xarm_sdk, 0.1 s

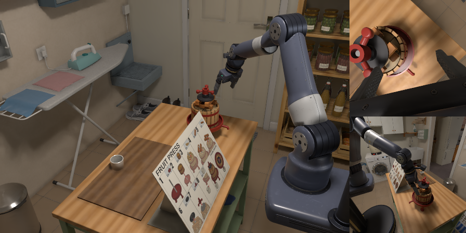R 476 -409 255, 30 -19 -93, -53 -85 0, 100. Base. Camera 127 928 942, 36 -77 -52, -91 -40 -3
arm.set_servo_cartesian([476.1, -409.1, 254.6, -179.9, -21.0, -32.3])
arm.set_gripper_position(772)
base.move(0.0, 0.0, 0.0)

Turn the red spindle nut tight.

arm.set_servo_cartesian([502.4, -372.2, 254.1, -179.8, -21.0, -29.2])
arm.set_gripper_position(773)
base.move(0.0, 0.1, 0.0)
